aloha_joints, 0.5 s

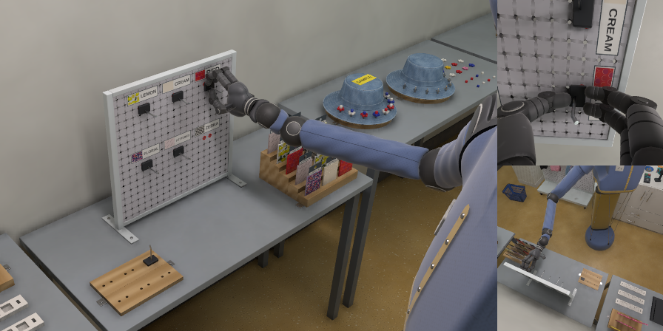R joints 7 50 -2 87 15 -21 45, 904 -834 1179, 90 -44 0, 0 1 100, 20, tips 0 -26 160, 15 16 161, -15 16 161. Torso joints 914. Base. Camera 221 834 2076, 26 -79 -56, -94 -34 5
[0.119, 0.866, -0.036, 1.523, 0.260, -0.368, 0.792, 0.13, 0.000, -0.026, 0.160, 0.015, 0.016, 0.161, -0.015, 0.016, 0.161, 0.914, 0.000, 0.000, 0.000]

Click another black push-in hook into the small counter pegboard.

[0.186, 0.853, -0.061, 1.450, 0.233, -0.340, 0.787, 0.04, 0.000, -0.015, 0.154, 0.015, 0.009, 0.157, -0.015, 0.007, 0.157, 0.915, 0.000, 0.000, -0.001]
